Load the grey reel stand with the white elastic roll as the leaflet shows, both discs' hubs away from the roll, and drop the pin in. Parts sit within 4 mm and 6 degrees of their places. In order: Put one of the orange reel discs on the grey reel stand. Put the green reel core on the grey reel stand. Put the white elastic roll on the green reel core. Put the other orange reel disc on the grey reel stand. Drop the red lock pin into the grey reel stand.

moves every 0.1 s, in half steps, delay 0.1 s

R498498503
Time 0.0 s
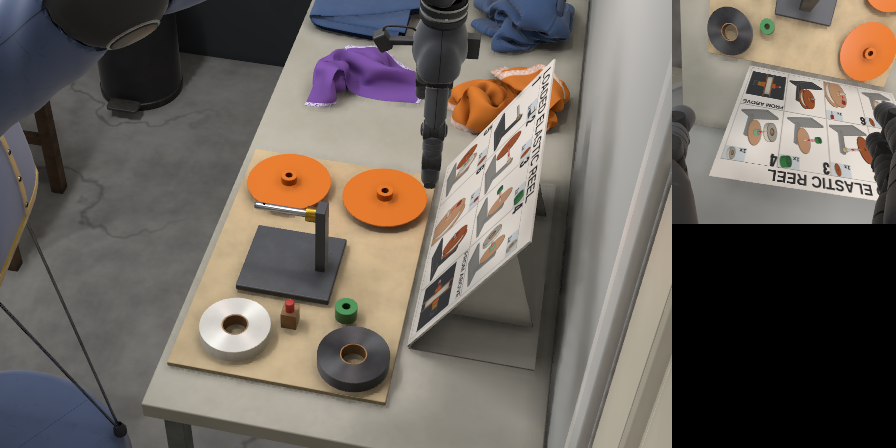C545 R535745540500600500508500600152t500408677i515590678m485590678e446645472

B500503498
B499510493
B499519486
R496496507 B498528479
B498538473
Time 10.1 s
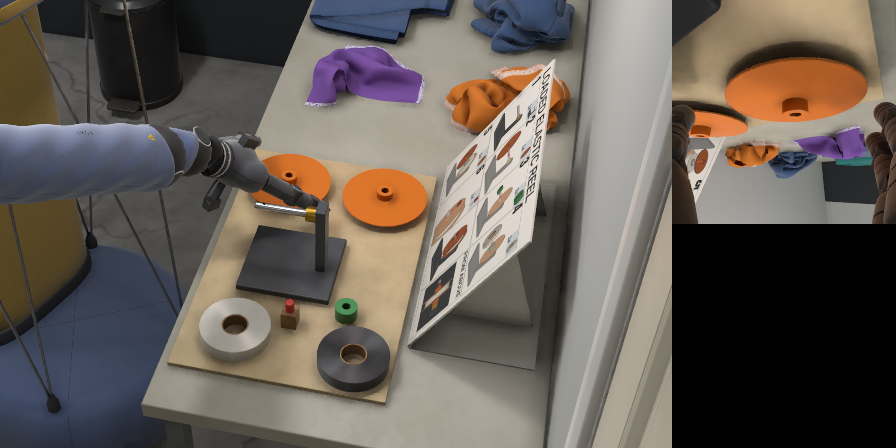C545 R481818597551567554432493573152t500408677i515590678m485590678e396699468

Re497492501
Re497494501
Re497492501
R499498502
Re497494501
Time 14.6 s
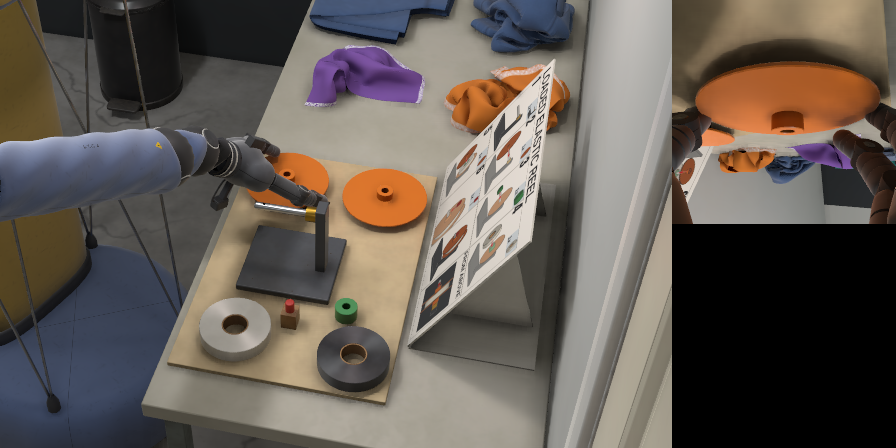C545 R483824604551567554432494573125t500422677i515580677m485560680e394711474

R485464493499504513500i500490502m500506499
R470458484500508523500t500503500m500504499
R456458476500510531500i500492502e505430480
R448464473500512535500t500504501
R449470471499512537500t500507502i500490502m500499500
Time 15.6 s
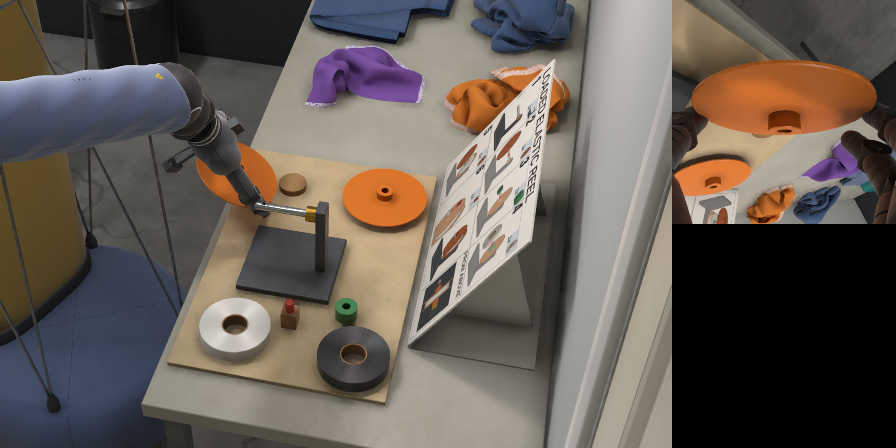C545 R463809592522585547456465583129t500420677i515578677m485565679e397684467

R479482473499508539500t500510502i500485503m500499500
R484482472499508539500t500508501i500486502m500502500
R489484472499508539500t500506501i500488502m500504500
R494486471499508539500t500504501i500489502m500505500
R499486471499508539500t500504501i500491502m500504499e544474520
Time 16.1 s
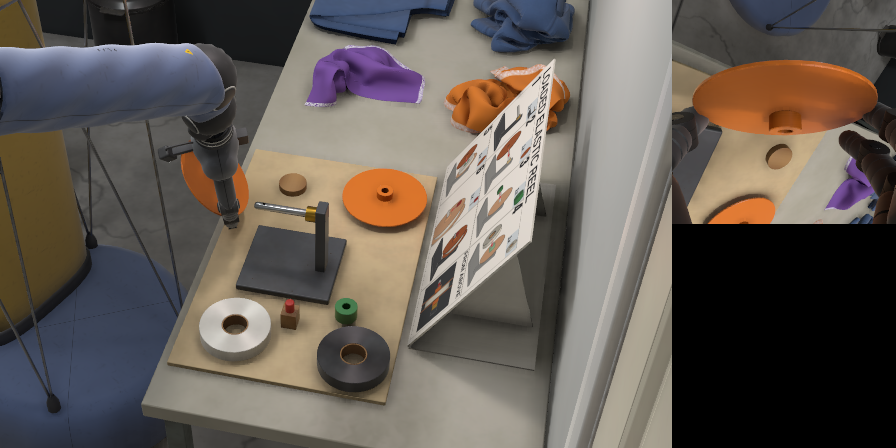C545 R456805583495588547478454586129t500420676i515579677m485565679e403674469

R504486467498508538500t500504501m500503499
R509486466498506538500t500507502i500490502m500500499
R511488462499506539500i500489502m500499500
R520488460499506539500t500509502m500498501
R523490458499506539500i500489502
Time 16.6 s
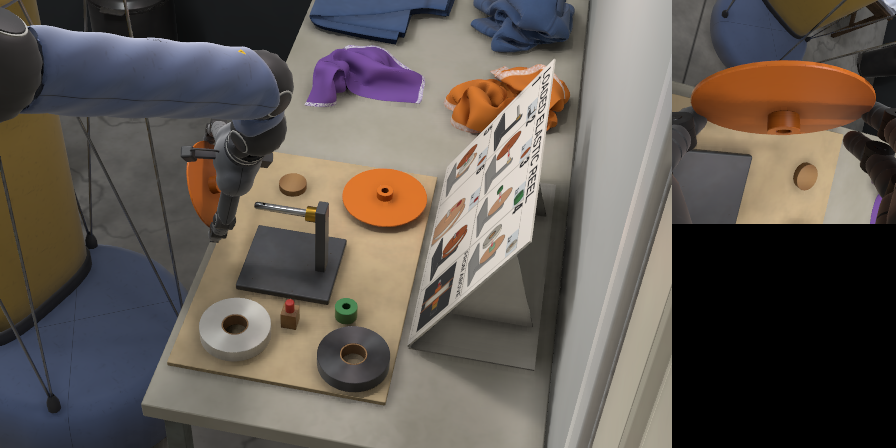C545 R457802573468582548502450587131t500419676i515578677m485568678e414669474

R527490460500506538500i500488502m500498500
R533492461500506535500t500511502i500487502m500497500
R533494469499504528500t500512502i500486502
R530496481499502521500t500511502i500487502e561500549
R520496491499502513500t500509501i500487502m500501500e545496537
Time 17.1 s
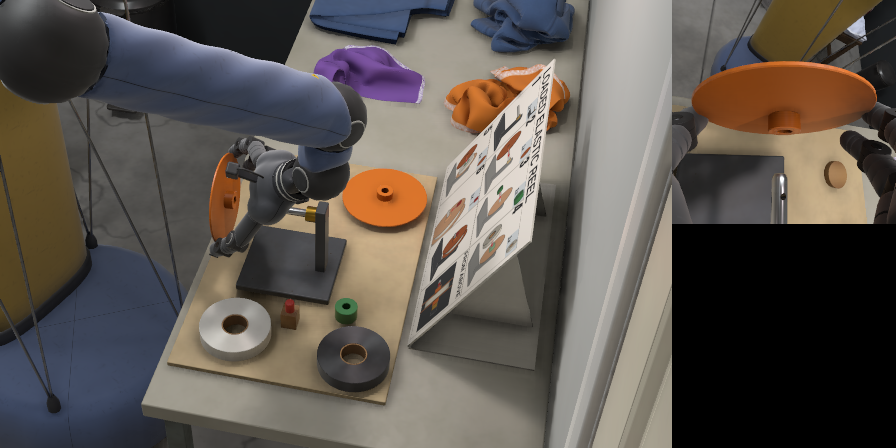C545 R464800562446567551523453585129t500420677i515578677m485565679e429669484

R510496499t500507501i500488502m500502500e528498519
Rt500505501i500489502m500503500e511502509
Rt500505501i500490502m500503500
Rt500504501i500491502
R502498501498498499500t500506502
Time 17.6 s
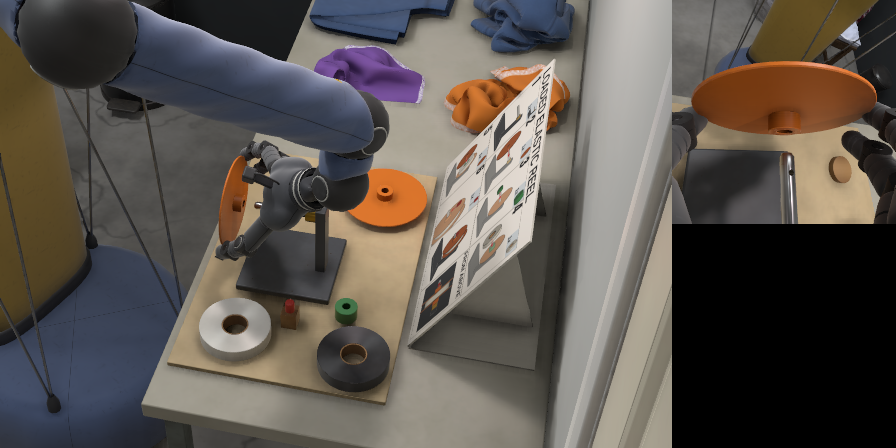C545 R467800560443564552527455585130t500420676i515578677m485567679e434669488

R506498501t500508502i500490502m500499500
R508496502499498502500t500510502i500489502m500498500
R508496502499496502500t500512502i500487502m500497500
R511498502m500497500
R509498501
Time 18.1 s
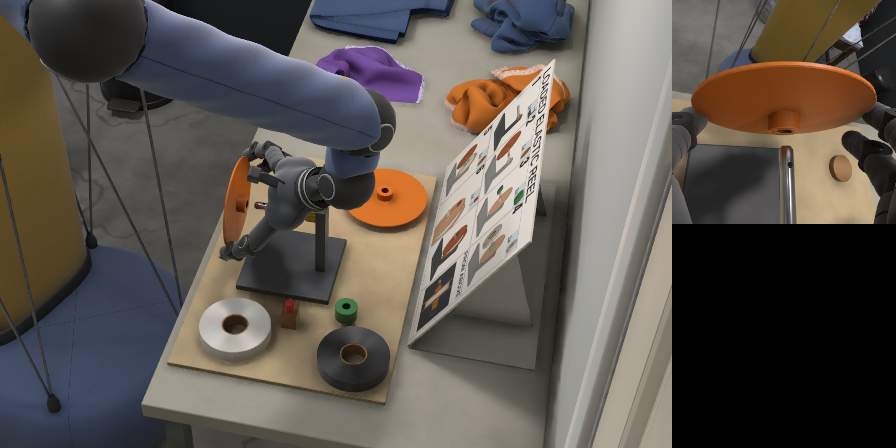C545 R468800560442564550525456586130t500420676i515578677m485566679e437668491

R506498501t500510502i500488502m500499500
R506498501t500508502i500489502m500502500
R506498501t500507501i500490502m500503500
R506496501t500506501i500491502m500503500
Rt500505501
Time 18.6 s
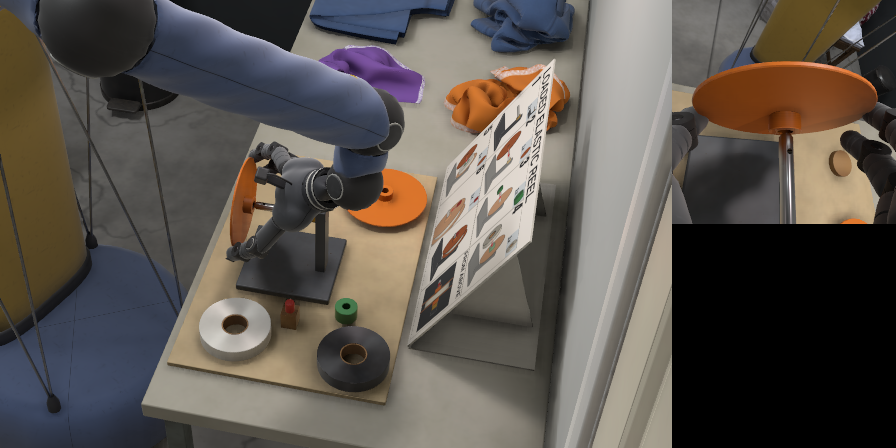C545 R471800560441564550525456586130t500420676i515579677m485566679e439668492

R503498502t500506502
Rt500507502i500490502
R503498502t500509502i500489502m500499500
R504498500t500510502i500488502m500498500
R506496501t500511502i500487502m500497500
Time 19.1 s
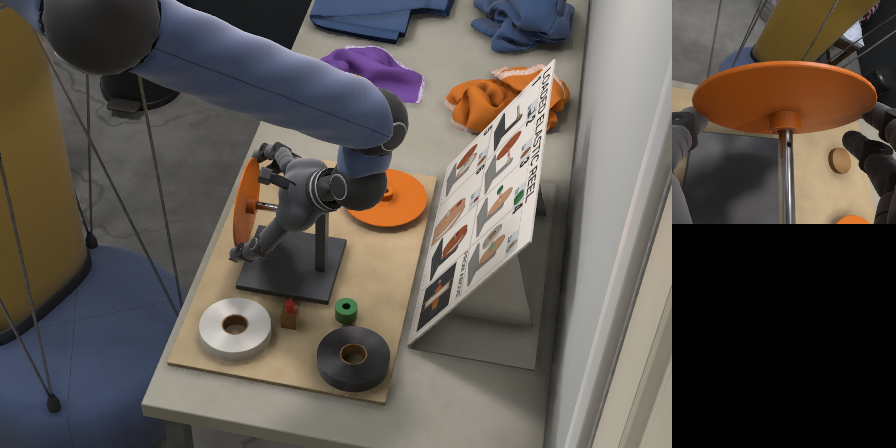C545 R472800559441564550525456586130t500420677i515579677m485567679e440668493

R509496501
R512498500
R511498502t500509501i500488502m500501500
R509496501t500508501
R509496501t500507501i500489502m500502500
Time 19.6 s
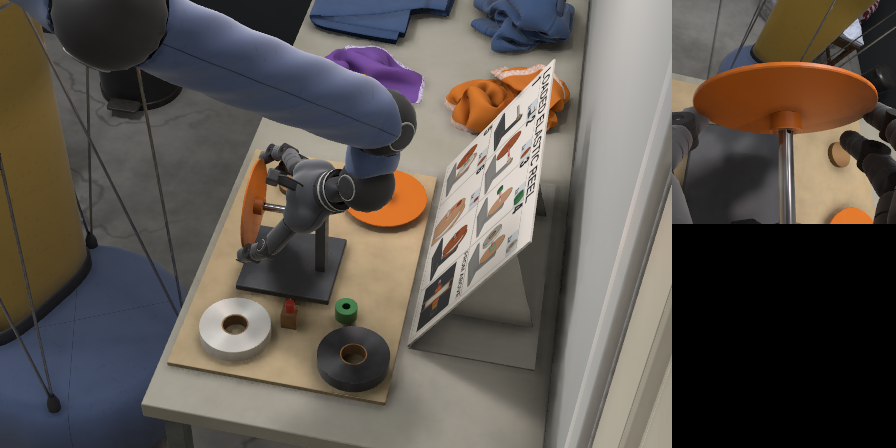C545 R475800559441564550525456586128t500421677i515579677m485565679e442668495

R509498501t500506501i500490502m500502500
R511498502t500505501m500502500
R511498502
R509498501t500506502
R510496499t500508502i500489502
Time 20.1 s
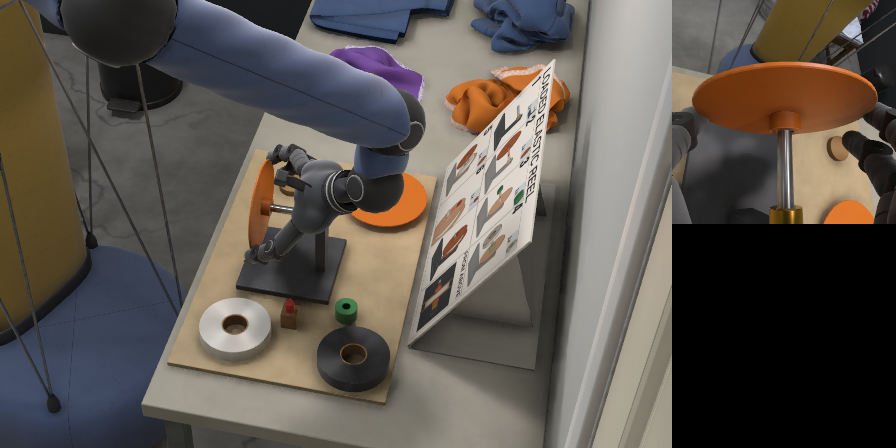C545 R478800558441564550525456586130t500420676i515579677m485567679e444668497

R510496499t500509502m500499500
R509498501t500510502i500487502m500498500
R509498501t500511502m500497500
R509498501
R509498501t500510502m500499500
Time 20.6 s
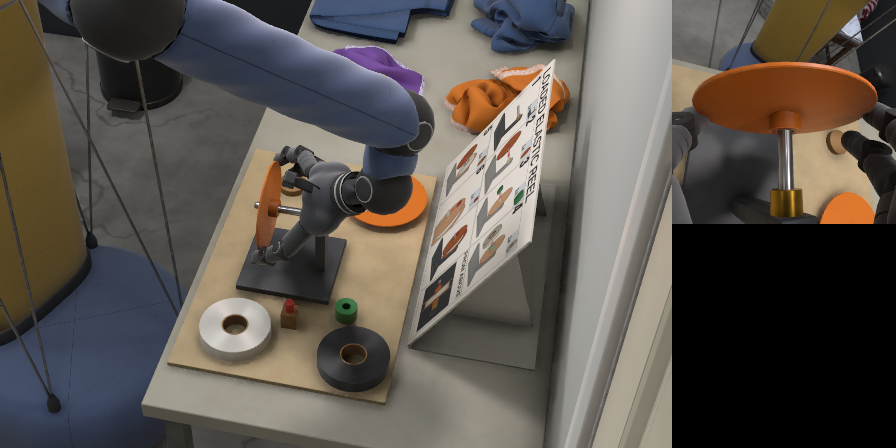C545 R481800558441564550525456586129t500420677i515579677m485566679e446668500

R509496501t500509501i500488502m500501500
R509496501t500507501i500489502m500502500
R509498501i500490502
R509498501t500506501m500502499
R511496502t500505501
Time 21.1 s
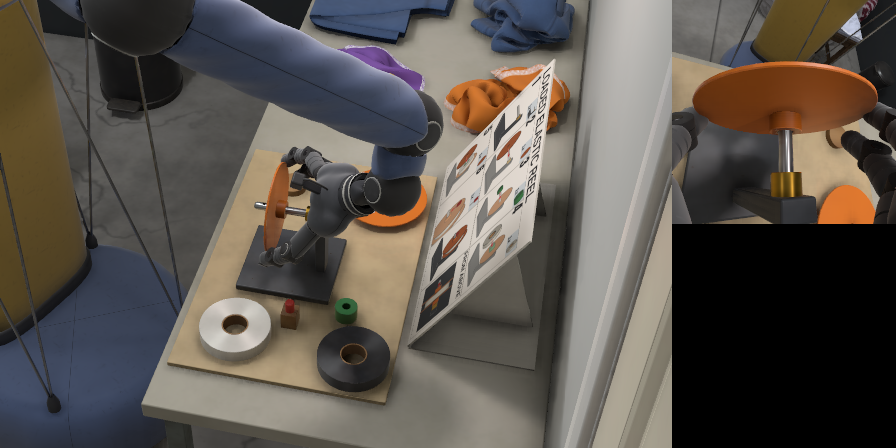C545 R483800557441564550525456586130t500421676i515579677m485566679e448668502

R511496502m500502500
R509498501i500491502
R510498499t500505501
R509498501t500507502i500490502m500499500
R509498501t500509502i500488502m500497500
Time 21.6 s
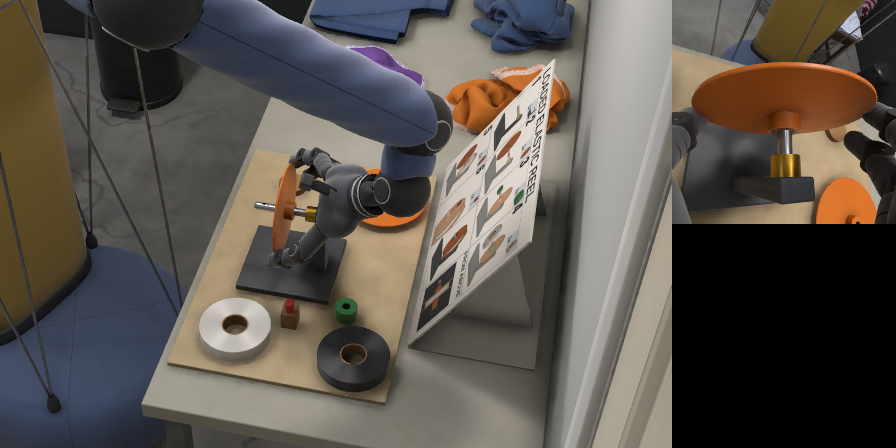C545 R487800556441564550525456586131t500420676i515579677m485569679e450668505

R509496501t500511502i500487502m500496500
R509496501
R509498501
R509498501t500509502i500488502m500501500
R509496501t500507501i500489502
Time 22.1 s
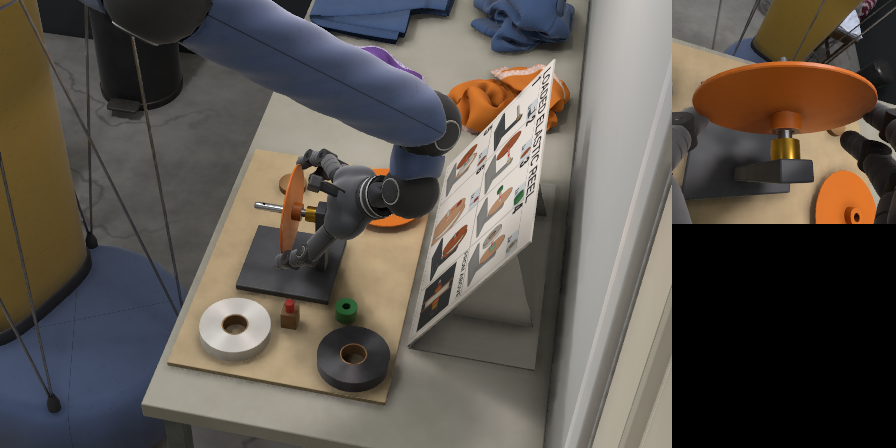C545 R489800556441564550525456586129t500421676i515579677m485565679e453668507

R506496501t500506501i500490502m500502500
Rt500506501i500491502m500503500
Rt500505502
hold
Rt500507502i500490502m500499500
Rt500504501i500495501m500499500
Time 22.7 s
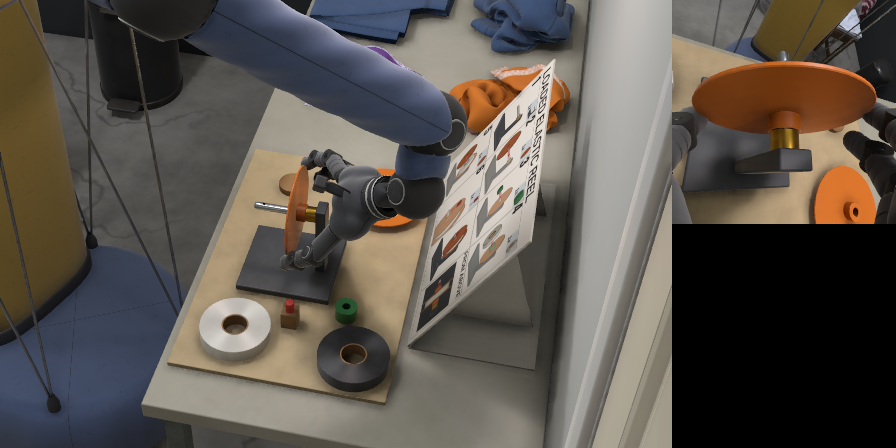C545 R491800555441564550525456586131t500420677i515578677m485568679e454668509

Rt500500499i500501500
Rt500499500i500502500m500502500
Rt500497500i500503500m500504500
Rt500496500i500504500m500505500
Rt500494500i500506500m500512500
Rt500491500i500505502m500519500
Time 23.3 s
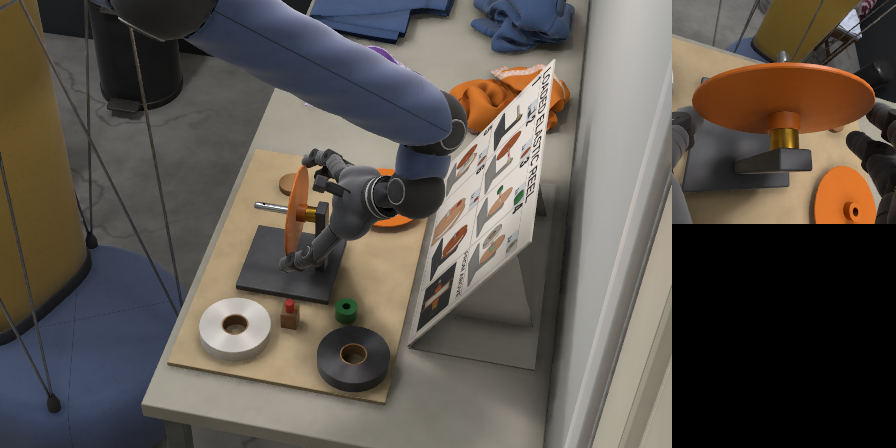C545 R491800555441564550525456586140t500415676i515583677m485572679e454668509

Ri500505501m500516499
Rt500497501i500504501
hold
Rt500501500
hold
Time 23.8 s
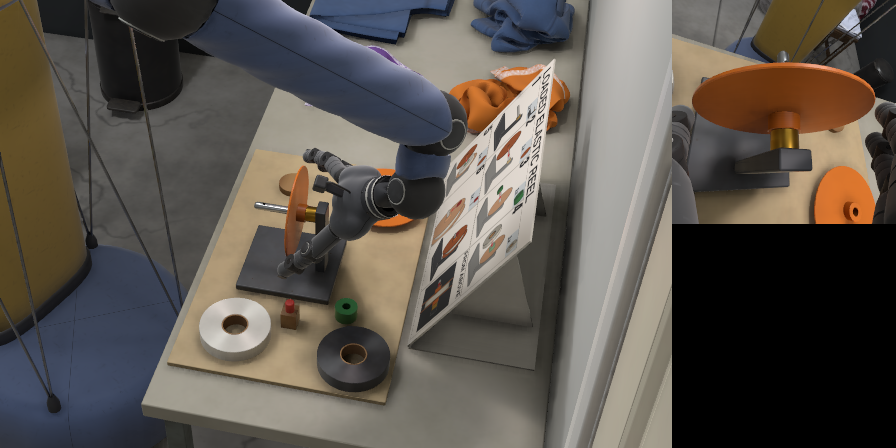C545 R491800555441564550525456586152t500408677i515591678m485590678e454668509

hold
hold
R510486495t500505500i500495500m500496500
R521474485t500513500i500487500m500488500
R529468480497502498500t500512500
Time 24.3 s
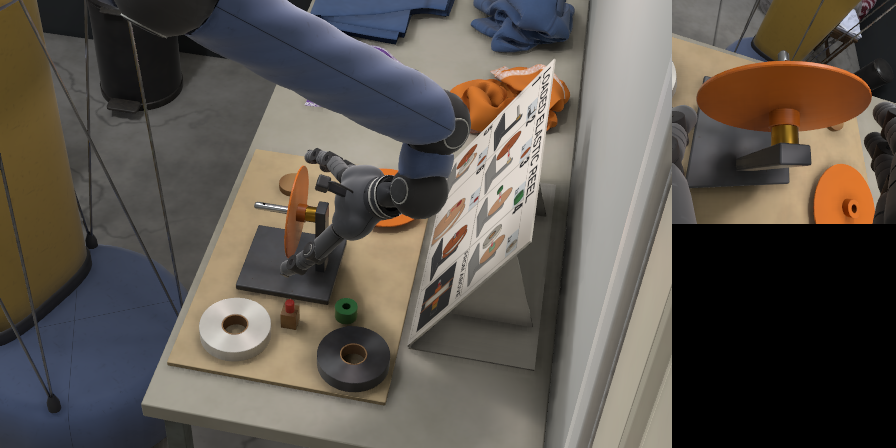C545 R493798554441564550525456586152t500412677i515587678m485587679e455667510

R529472480493506496500t500510500i500489500m500489500
R524486484486512492500t500507500i500489500m500489500
R520502486478518486500t500506500i500489500m500489500
R518510490474520484500t500505500i500489500m500489500
R518514490475522483500t500506500i500489500m500489500
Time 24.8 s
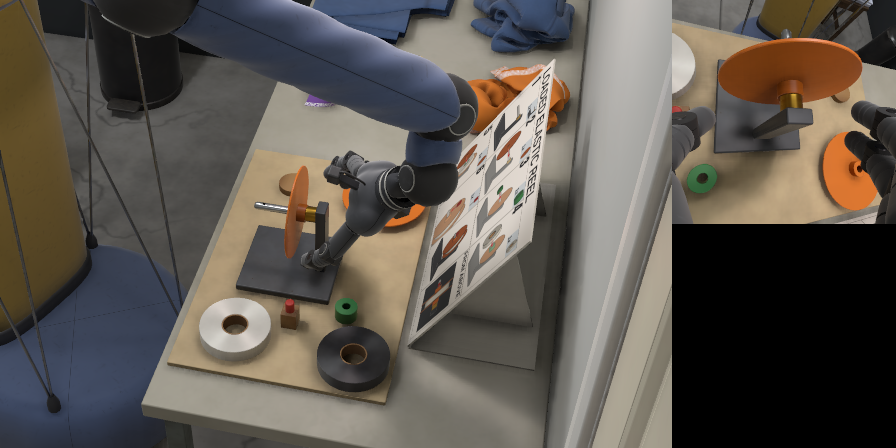C545 R500795548452575546531465589118t500427677i515568678m485568678e450663504

R517516492474522482500t500507500i500489500m500489500
R515516491474522482500t500508500i500489500m500489500
R515516488474522482500t500509500i500489500m500489500
R510518483473522483500t500509500i500488500m500489500
R506520478473522483500t500509500i500488500m500488500e473500474
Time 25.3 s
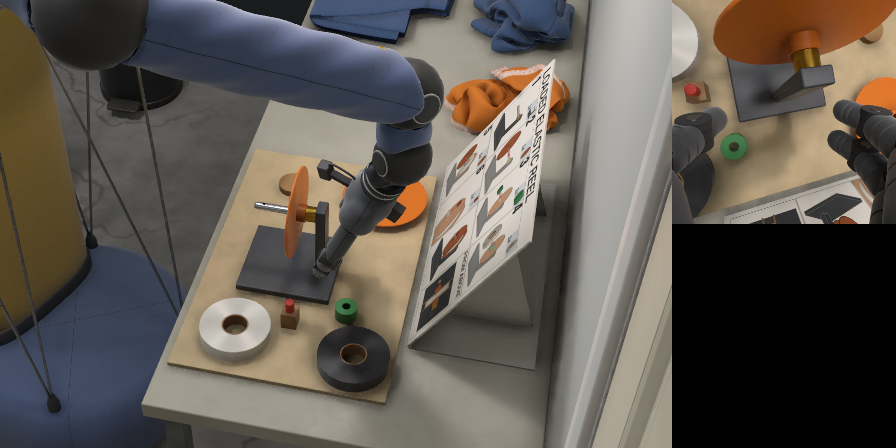C545 R505801544473591533545482587090t500439677i515551678m485551678e438665491

R504522474473520483500t500509500i500489500m500489500e475500480
R503522469473520483500t500509500i500495500m500495500e476504481
R501524468473520483500t500511500i500496500m500496500e482508484
R500526469475518483500t500511500e481508486
R498528473479516485500t500502499i500496499m500496499
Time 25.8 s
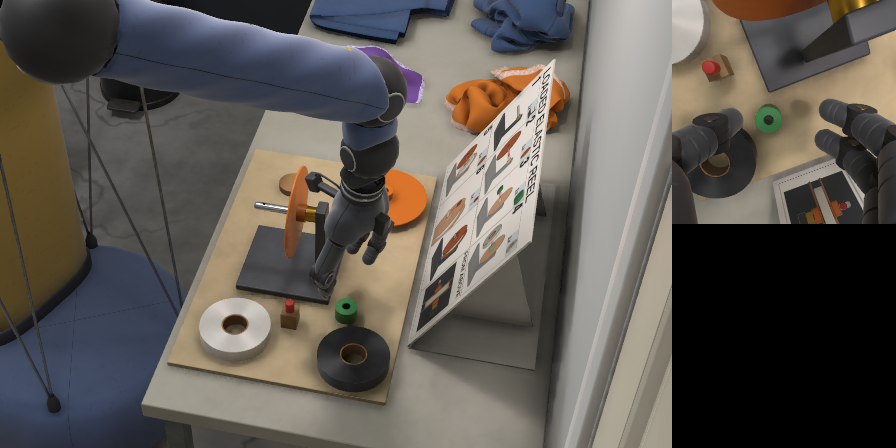C545 R507808535492599512560496580064t500453677i515540678m485540679e431665485

R497526482481512489500t500508498i500491498m500491498
R498520492486508492500t500503500i500498500m500498500
R498512499493504496500t500509499i500496499m500496499
Rt500500501i500505501m500505501
hold
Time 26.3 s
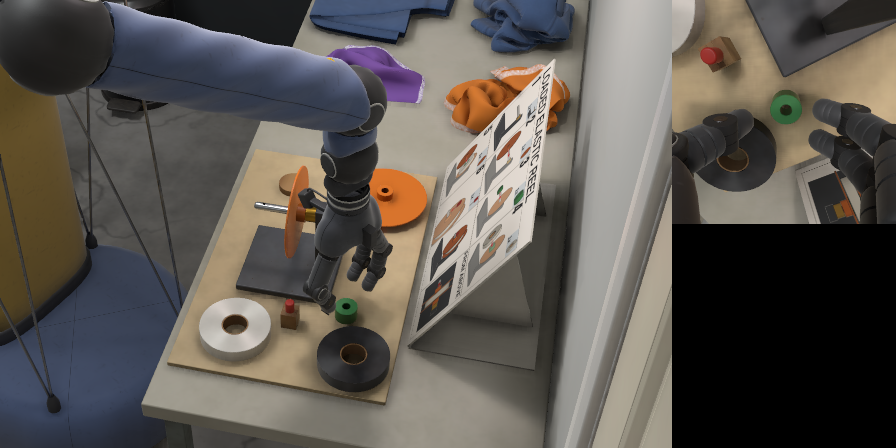C545 R507814531500600500567500575049t500463676i515534677m485534677e429667484

Rm500504501
R499500502
R501510503
R500520504
R500524504
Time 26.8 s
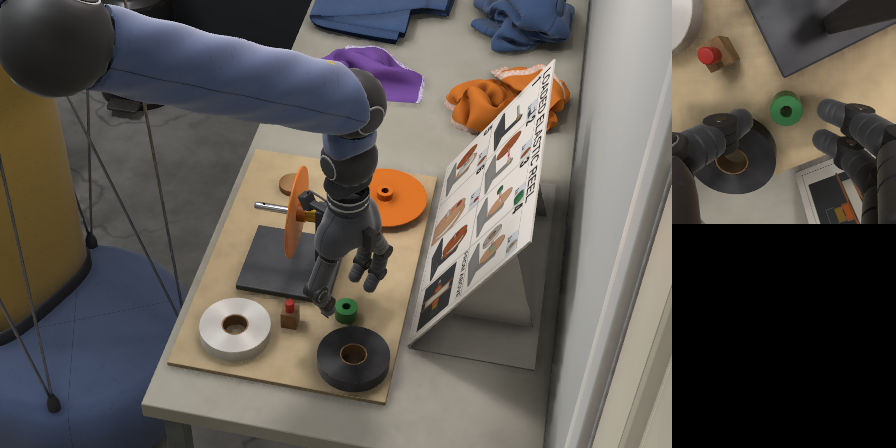C545 R507816531500600500566500575055t500460677i515538678m485538678e429668484

R501524503500502500500
R501522503
R498518503
R499514502e507510507
R499512502
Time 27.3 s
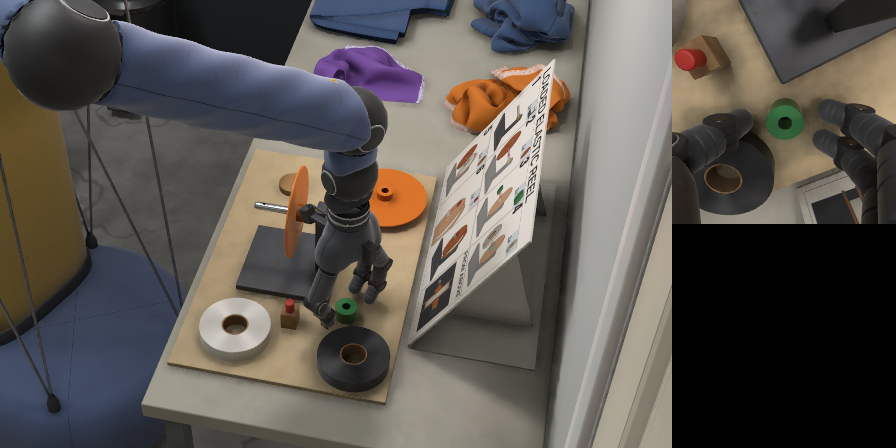C545 R507823531500600501567500574056t500460677i515538678m485538678e430674485

R499506502
hold
hold
hold
Rt500509500i500492500m500491500
Rt500512500i500488500m500488500
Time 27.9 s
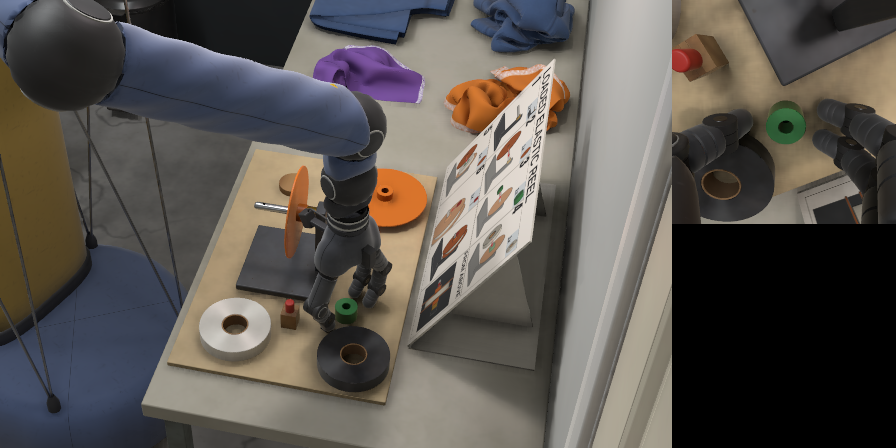C545 R507825531500600500567500574055t500461677i515538678m485538678e431674486

Rt500512500i500488500m500487500
Rt500513500i500488500m500487500
Rt500503499i500498499m500498499
Rt500509497i500493498m500493498
Rt500517493i500488496m500487495
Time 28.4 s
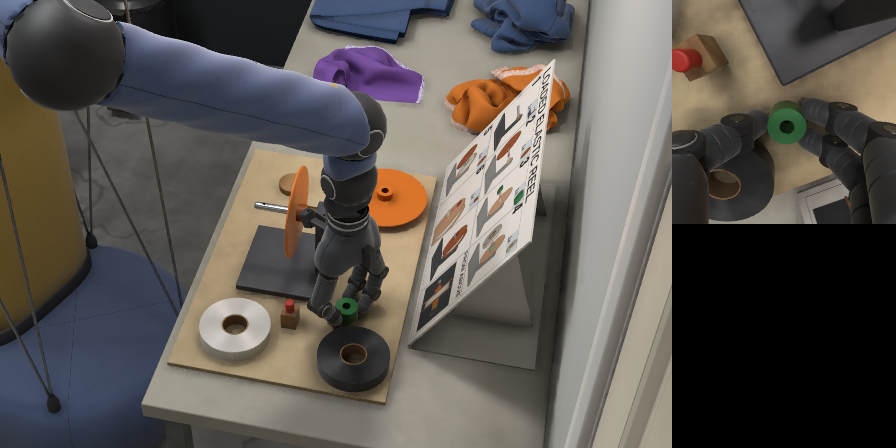C545 R507825531500600500567500574027t500475677i515525678m485525678e431674486

Rt500521491i500484495m500482494
Rt500515494i500489496m500487495
Rt500514495i500489497m500487496
hold
hold
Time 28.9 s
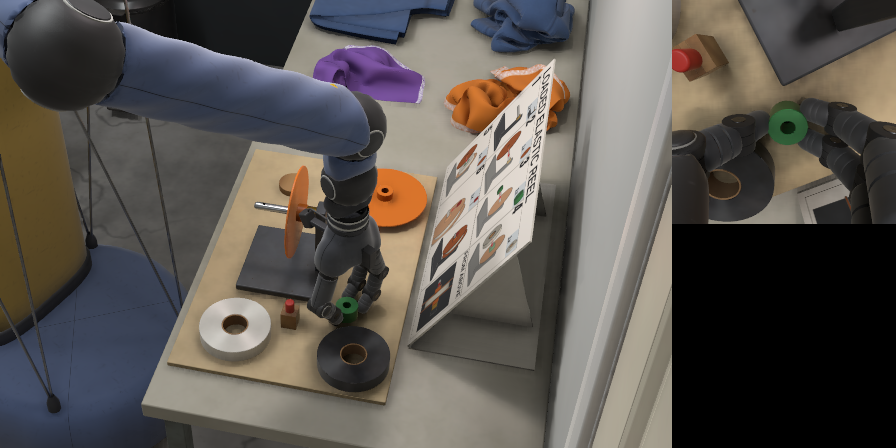C545 R507825531500600500567500574024t500477676i515523677m485523678e431674486

R505482503499500497500
R511464502501502494500
R521450496507506485500
R525446490514508478500
R506450478518506471500t500515495m500487496e408492437
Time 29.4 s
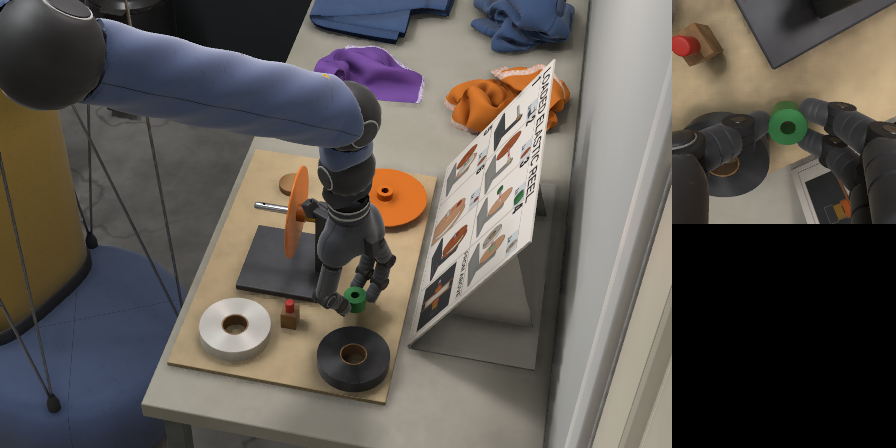C545 R511817530508600504569492572023t500477676i515523678m485523678e427671482

R482460475516502465500t500517494i500487496m500485495e381500427
R465466474513500463500t500519493i500485495m500483494
R454470476511498462500t500520492i500484494
R446476481510498461500
R441480485508500460500m500482494
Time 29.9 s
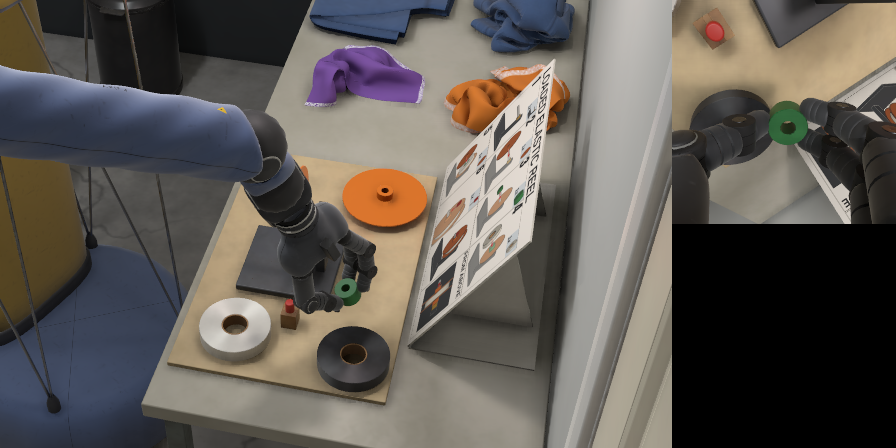C545 R505807523539591515562462569023t500478676i515523677m485523678e394671464

R438480490505500461500e346534464
R434484493503500460500e350538477
R434486500502502459500e356546487
R432486503502502459500
R434486509501504461500
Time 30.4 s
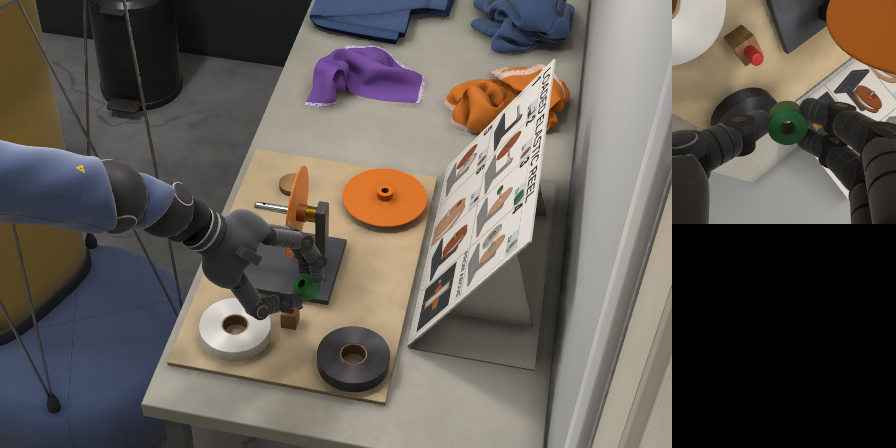C545 R488802521568571517545441567023t500477676i515523677m485523678e355680456

R434490516499506460500
R436490524497506458500e411558516
R437490530494508459500e433560518
R441492539493510461500e453572523
R446494547495512462500e473582526
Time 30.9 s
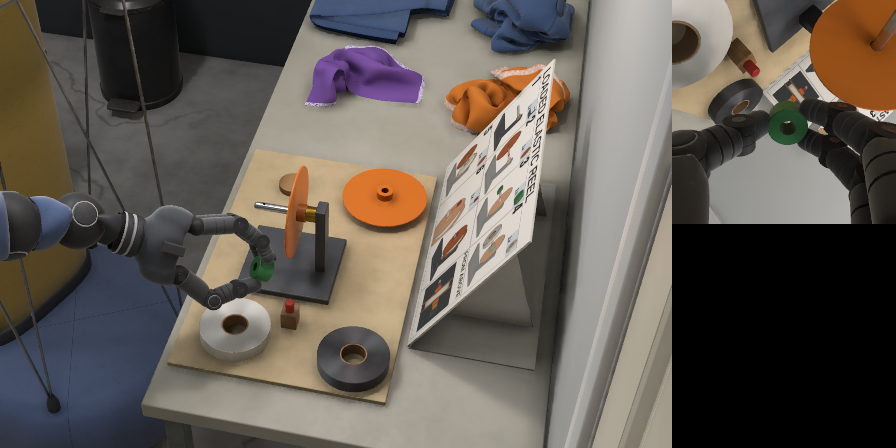C545 R472799526589544511526430567023t500477676i515523677m485523678e329694459

R452496552494514464500e503586525
R459498559492514467500e519596530
R467498566493516470500e523612542
R473498575493518473500e529626555
R480500579493520473500e535634566
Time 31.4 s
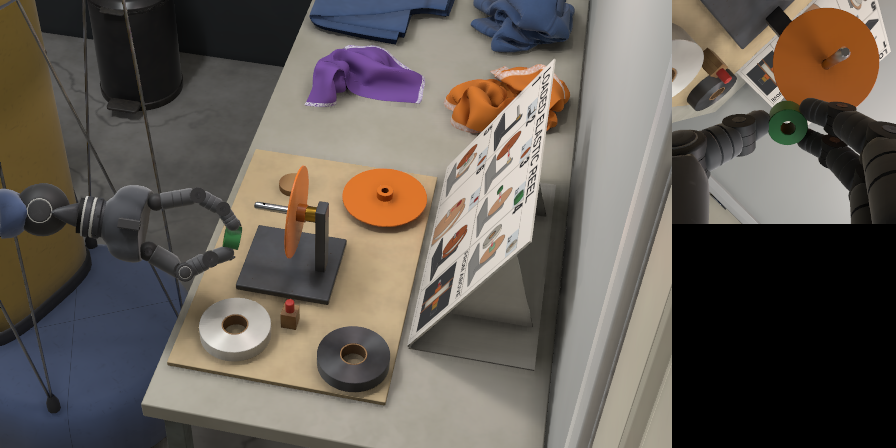C545 R461797541598517498514428568023t500477676i515523677m485523678e329717466

R490502578494520475500e539630571
R499502570494518480500
R506502551496514484500
R508502533498510487500e504562547
R503500518498506492500t500517494i500487496m500484495
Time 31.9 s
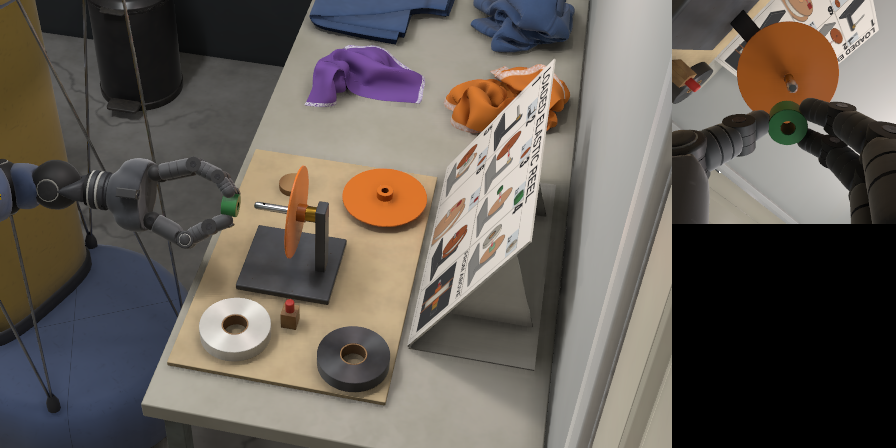C545 R461797557599499483511429570023t500477676i515523677m485523678e338747483

Rt500515494i500489496m500486495
Rt500513496i500490497m500487496
Rt500513495
hold
hold
R501498505t500515495m500488496
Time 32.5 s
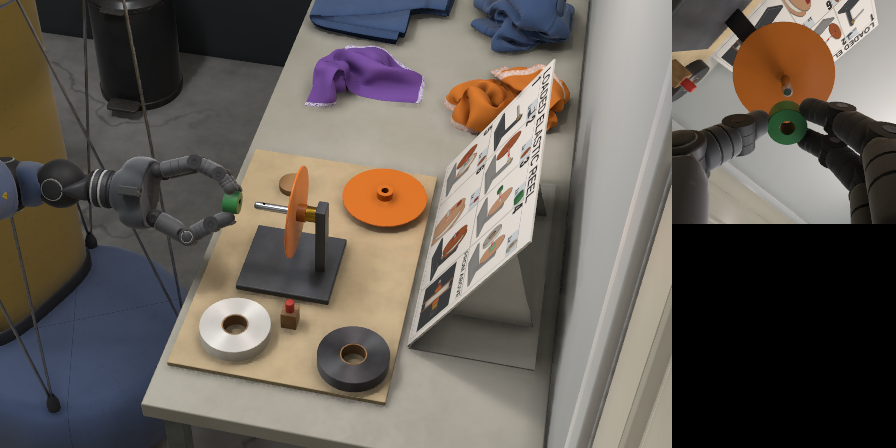C545 R461797558598497481511429570023t500477676i515523677m485523678e338752487

R505502508
R506504509
R506504509
R506504509
R506504509501502503500
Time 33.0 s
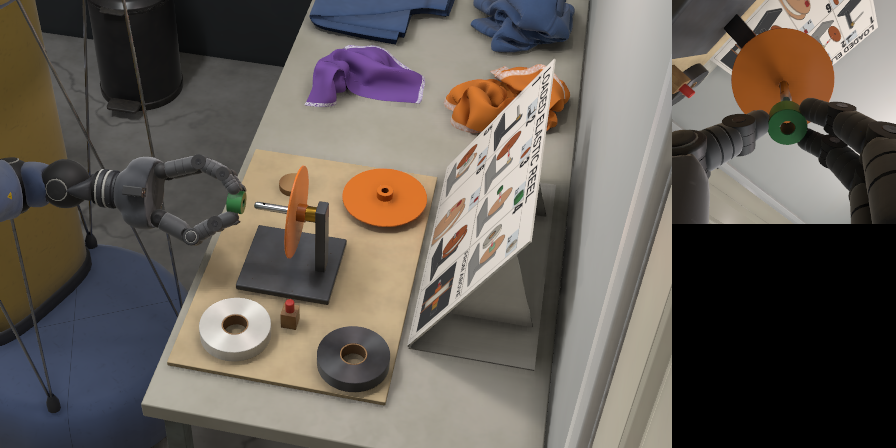C545 R462798559598497481511429570023t500477676i515523678m485523678e339753488

R506502509
R506502509
R506504509
R507502507
R509500505
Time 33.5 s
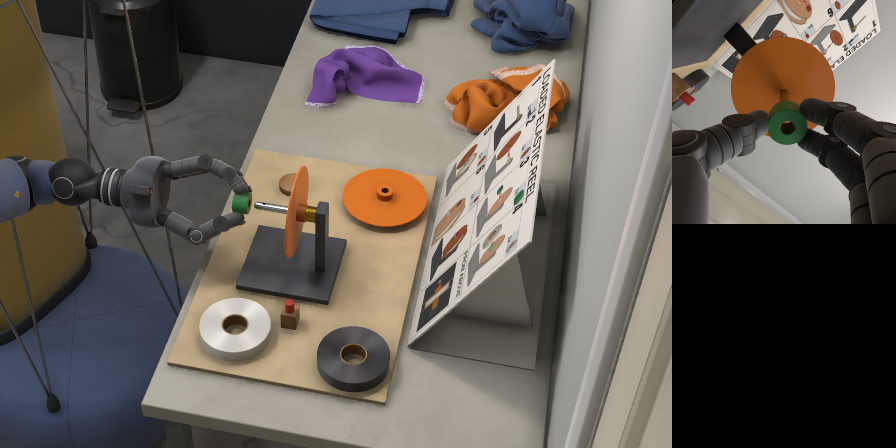C545 R464800561598498480512429569023t500477676i515523678m485523678e341755490

R509500501
R509500501
R509498501
R510496499
R510496499
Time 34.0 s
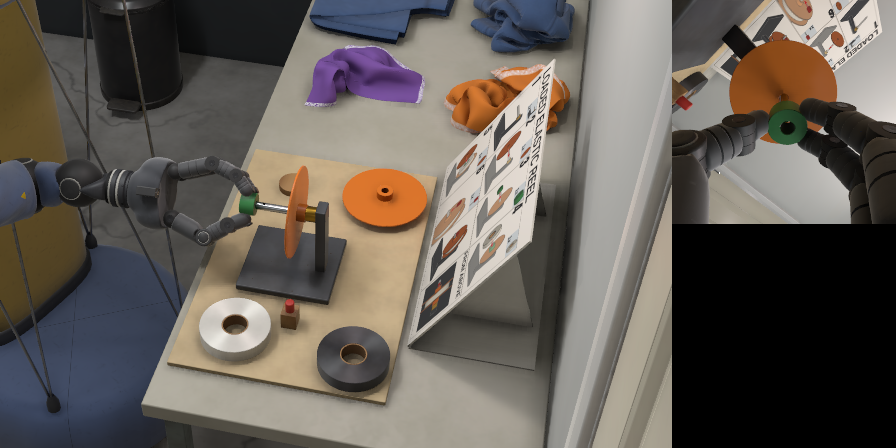C545 R467800561598498480512429569023t500477676i515523678m485523678e342756490

R511498502
R511498502
R509498501
R509498501
R511498502
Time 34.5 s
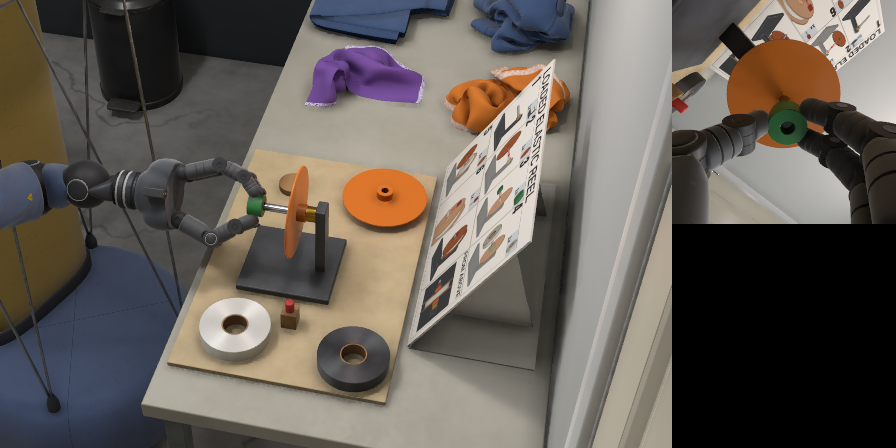C545 R470800560598498480512429569023t500477676i515523678m485523678e344756490

R511498502
R509498501
R509498501t500516494i500489496
R509498501t500514494
R509498501
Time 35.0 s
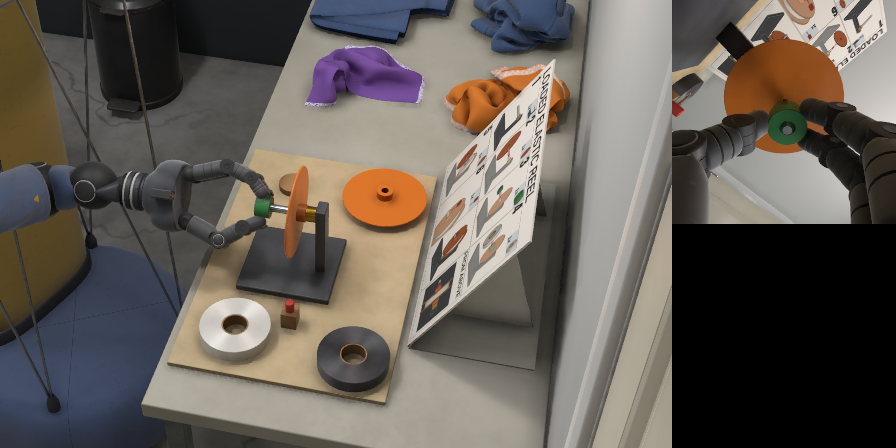C545 R473800559598498480512429569023t500477676i515523677m485523678e345756490

R511498502i500490497
R512498500
R510498499t500516495i500489497
R509498501t500514495i500490497
R509498501
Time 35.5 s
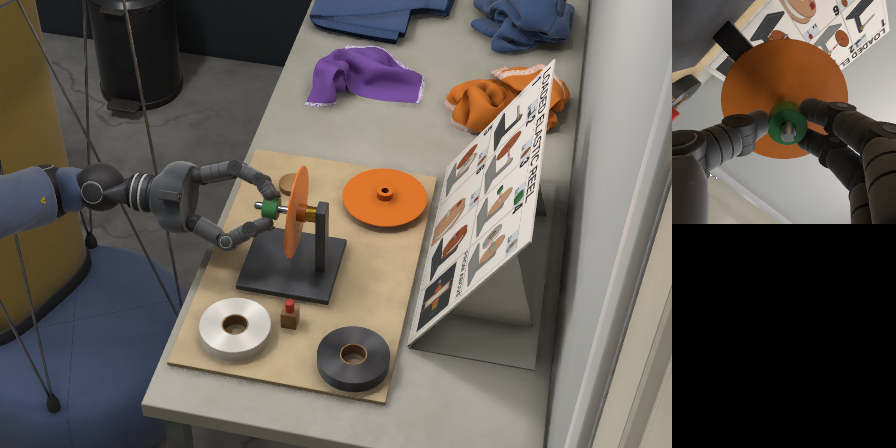C545 R476800559598498480512429569023t500477676i515523678m485523678e347756490

R511498502
R511498502
R509498501
R509498501t500517494i500488496m500487496
R512498500t500519492i500486495m500485494
